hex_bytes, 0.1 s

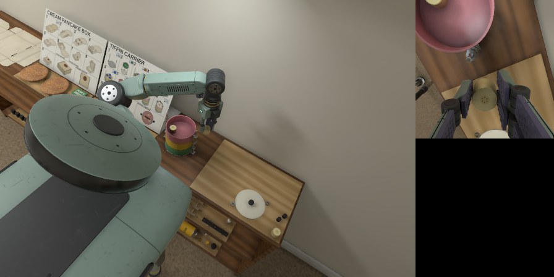R 114 814 678, 1 100 1, 81 -1 59, 30. Base. Camera 1037, 12 79 60, 99 -15 0

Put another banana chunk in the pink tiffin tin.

8D37507BB80C7ED853C4C800800800
